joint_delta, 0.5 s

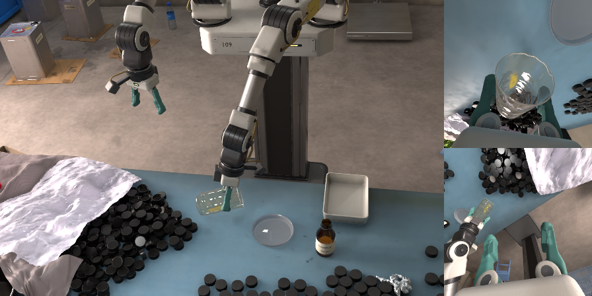R joints 2 33 -9 93 6 54 7, 509 -248 1037, 0 0 -100, -34 -94 0, 72. L joints -21 83 2 56 10 27 115, 563 -53 773, 18 -20 -96, 97 22 14, 68. Torso joints 727. Camera 1484 242 1730, -74 -23 -63, -22 97 -10

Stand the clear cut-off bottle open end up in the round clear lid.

R498500498500502500499500 L340441289560339549540498
